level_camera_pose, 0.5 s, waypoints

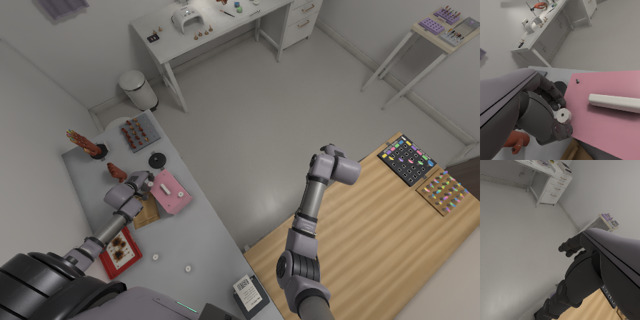R 337 737 279, 0 100 0, 38 0 93, 96, tips 15 -12 123, 26 105 124, 5 106 125, -16 106 122, -40 102 103. L -443 918 231, 0 100 -1, -2 -1 -100, 32, tips 15 -23 124, 23 -71 126, 5 -70 126, -11 -40 66, -27 -38 59. Base. Camera 1052, 0 93 36, 100 0 0
R584684320500600500538500593096t500500500i500500500m500500500r500500500l500500500 L389729308500600499498499400032t500500500i500500500m500500500r500500500l500500500 B500500500

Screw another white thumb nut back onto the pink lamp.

L389730308501600500576499435032
